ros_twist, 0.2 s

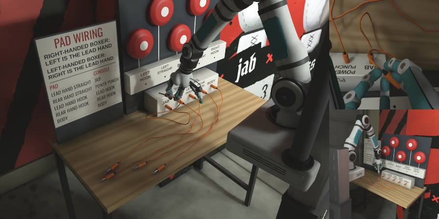R 572 1 166, 28 6 -96, 79 55 27, 94, tips 0 -119 127, 12 -4 147, 12 18 148, -13 21 148, -11 -4 147. Base. Camera -245 955 942, 56 -61 -56, -73 -68 1

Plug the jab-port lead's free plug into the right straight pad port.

twist: {linear: {x: -0.005, y: -0.278, z: 0.048}, angular: {x: 0.10, y: -0.08, z: -0.65}}
gripper: {position: 0.080}
thumb: {thumb_x: 0.000, thumb_y: 0.000, thumb_z: 0.000}
index: {index_x: 0.000, index_y: 0.000, index_z: 0.000}
middle: {middle_x: 0.000, middle_y: 0.000, middle_z: 0.000}
ring: {ring_x: 0.000, ring_y: 0.005, ring_z: 0.003}
little: {little_x: 0.000, little_y: 0.000, little_z: 0.000}
cmd_vel: {linear: {x: 0.000, y: 0.000}, angular: {z: 0.00}}
